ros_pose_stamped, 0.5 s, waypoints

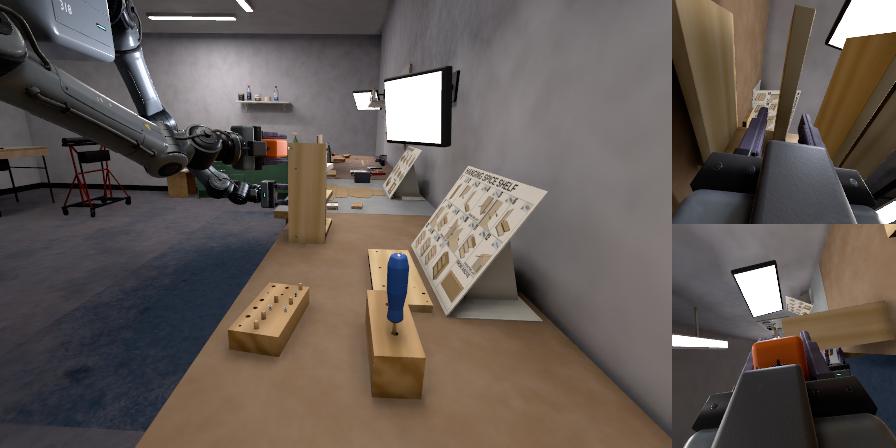R 489 -38 1175, 75 66 -4, -1 -5 -100, 46. L 540 301 991, 97 -26 0, 1 4 100, 45. Base. Camera 487 -873 1227, 16 95 -28, 99 -17 2
right_pose: {position: {x: 0.4887, y: -0.0379, z: 1.1754}, orientation: {x: -0.662, y: 0.288, z: -0.296, w: 0.626}}
right_gripper: {position: 0.0459}
left_pose: {position: {x: 0.5402, y: 0.3007, z: 0.9909}, orientation: {x: 0.551, y: 0.441, z: 0.421, w: 0.569}}
left_gripper: {position: 0.0450}
base: {forward: 0.0000, left: 0.0000, turn_left: 0.000}

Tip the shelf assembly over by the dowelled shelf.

right_pose: {position: {x: 0.4895, y: -0.0377, z: 1.1762}, orientation: {x: -0.661, y: 0.288, z: -0.296, w: 0.626}}
right_gripper: {position: 0.0360}
left_pose: {position: {x: 0.5204, y: 0.3192, z: 1.0336}, orientation: {x: 0.623, y: 0.285, z: 0.447, w: 0.575}}
base: {forward: 0.0003, left: -0.0001, turn_left: 0.000}
